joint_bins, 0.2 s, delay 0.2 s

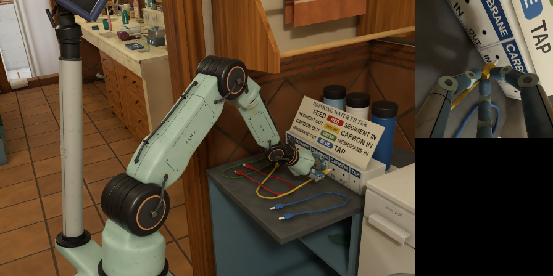R joints -2 37 101 36 -25 38, 670 -34 771, 77 -22 -61, 5 -92 39, 10, tips 0 -13 150, 16 9 146, -6 5 145. Torso joints 137. Base. Camera -432 -716 1487, 60 69 -41, 73 -68 -7

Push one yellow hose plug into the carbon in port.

128 128 128 128 128 128 0 128 128 128 128 128 128 128 128 128 128 128 128 128
